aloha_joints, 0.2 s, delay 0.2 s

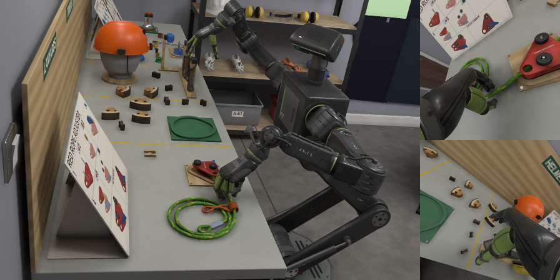R joints 123 67 -74 113 -89 104 -130, 395 -304 1081, 0 1 -100, 100 -9 0, 96, tips 15 -12 123, 21 106 124, 4 106 125, -13 107 122, -28 104 102. L joints 125 93 -114 122 70 -73 44, 409 415 869, -1 -1 -100, -98 -21 1, 25, tips 15 -27 124, 24 -67 125, 6 -67 125, -10 -41 66, -21 -39 60. Torso joints 259. Base. Camera 782 1623 1659, -21 -87 -44, -98 18 12
[2.178, 1.619, -1.985, 2.132, 1.228, -1.273, 0.771, 0.26, 0.015, -0.027, 0.124, 0.024, -0.067, 0.125, 0.006, -0.067, 0.125, -0.010, -0.041, 0.066, -0.021, -0.039, 0.060, 2.142, 1.171, -1.289, 1.975, -1.549, 1.813, -2.265, 1.00, 0.015, -0.012, 0.123, 0.021, 0.106, 0.124, 0.004, 0.106, 0.125, -0.013, 0.107, 0.122, -0.028, 0.104, 0.102, 0.259, 0.000, 0.000, 0.000]

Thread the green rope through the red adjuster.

[2.178, 1.619, -1.985, 2.131, 1.228, -1.274, 0.771, 0.14, 0.015, -0.032, 0.124, 0.024, -0.060, 0.125, 0.006, -0.058, 0.125, -0.010, -0.041, 0.065, -0.021, -0.039, 0.060, 2.142, 1.171, -1.289, 1.975, -1.549, 1.813, -2.265, 1.00, 0.015, -0.012, 0.123, 0.021, 0.106, 0.124, 0.004, 0.106, 0.125, -0.013, 0.107, 0.122, -0.028, 0.104, 0.102, 0.259, 0.000, 0.000, 0.000]
